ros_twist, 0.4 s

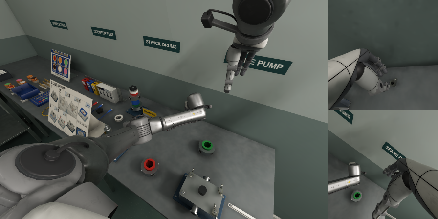R 558 73 508, 0 0 -100, 100 0 0, 104, tips 9 -10 133, 25 112 135, 7 113 135, -11 113 131. L 801 251 67, 0 0 -100, -84 -54 0, 24, tips 15 -31 134, 25 -71 135, 7 -71 135, -11 -43 72. Base. Head 31 41. Camera 129 45 719, 64 39 -66, 52 -85 0

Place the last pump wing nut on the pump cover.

right_twist: {linear: {x: 0.000, y: 0.000, z: 0.000}, angular: {x: 0.00, y: 0.00, z: 0.00}}
right_gripper: {position: 0.104}
right_thumb: {thumb_x: 0.000, thumb_y: 0.000, thumb_z: 0.000}
right_index: {index_x: 0.000, index_y: 0.000, index_z: 0.000}
right_middle: {middle_x: 0.000, middle_y: 0.000, middle_z: 0.000}
right_ring: {ring_x: 0.000, ring_y: 0.000, ring_z: 0.000}
left_twist: {linear: {x: -0.001, y: -0.002, z: -0.106}, angular: {x: 0.00, y: 0.01, z: 0.03}}
left_gripper: {position: 0.024}
left_thumb: {thumb_x: 0.000, thumb_y: 0.000, thumb_z: 0.000}
left_index: {index_x: 0.000, index_y: 0.000, index_z: 0.000}
left_middle: {middle_x: 0.000, middle_y: 0.000, middle_z: 0.000}
left_ring: {ring_x: 0.000, ring_y: 0.000, ring_z: 0.000}
cmd_vel: {linear: {x: 0.000, y: 0.000}, angular: {z: 0.000}}
head: {pan: 0.00, tilt: 0.00}
